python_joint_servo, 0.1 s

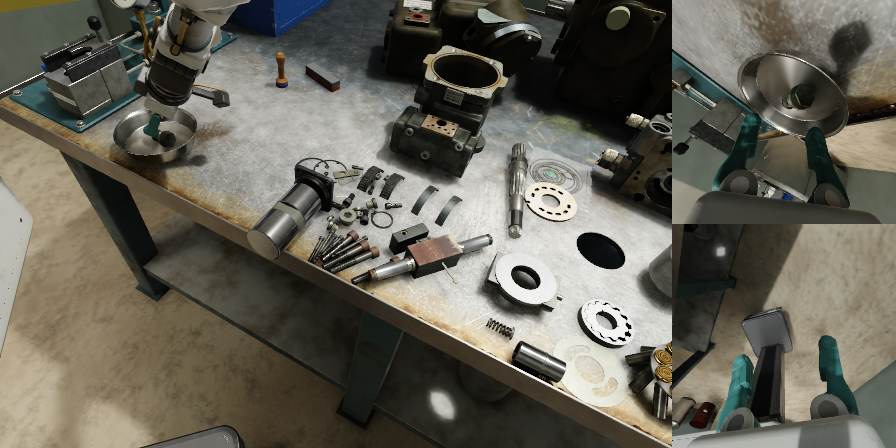R joints 17 12 3 120 -1 49 -14, 398 -264 328, 0 0 -100, 0 -100 0, 72. L joints 10 83 -48 102 49 19 -91, 206 565 85, -39 44 -81, -38 -88 -29, 50. Torso joints 775. Camera 324 -104 530, 21 61 -76, 96 -27 5
right.servo_j([0.297, 0.205, 0.051, 2.088, -0.015, 0.849, -0.237])
right.gripper.move(0.072)
left.servo_j([0.171, 1.455, -0.841, 1.772, 0.854, 0.326, -1.586])
left.gripper.move(0.050)
torso.move(0.775)

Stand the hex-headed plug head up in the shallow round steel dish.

left.servo_j([0.078, 1.547, -0.886, 1.758, 0.784, 0.349, -1.573])
